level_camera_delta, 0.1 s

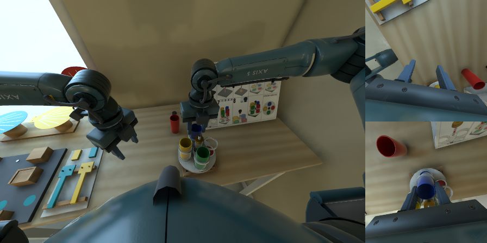R 50 347 282, -1 100 1, 98 0 18, 42. L -173 338 203, 1 100 1, 40 -1 91, 54. Base. Head -5 47. Camera 471, 0 73 68, 100 0 0

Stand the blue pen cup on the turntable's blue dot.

R500512500500500500493 L500500500 E501500
